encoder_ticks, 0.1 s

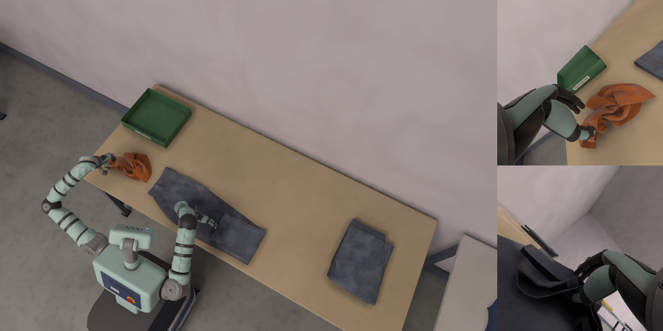R joints 141 16 -140 94 -131 150 -76, 511 -197 847, -1 -76 -65, -1 -65 76, 26, tips 13 20 105, 18 59 105, 3 59 105. L joints 2 103 47 104 120 -99 63, 509 447 1001, 0 -1 -100, -99 -17 0, 36, tips 13 -15 105, 17 -64 105, 3 -64 105. Torso joints 92. Base. Camera 99 -596 2741, 39 20 -90, 47 -88 2
3648,2226,460,3119,560,3749,1179,26,13,20,105,18,59,105,3,59,105,2073,3215,2584,3231,3408,922,2761,36,13,-15,105,17,-64,105,3,-64,105,92,0,0,2048

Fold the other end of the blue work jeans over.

3651,2222,497,3092,581,3743,1176,26,13,20,105,18,59,105,3,59,105,2074,3215,2584,3231,3408,922,2762,36,13,-15,105,17,-64,105,3,-64,105,92,0,0,2048
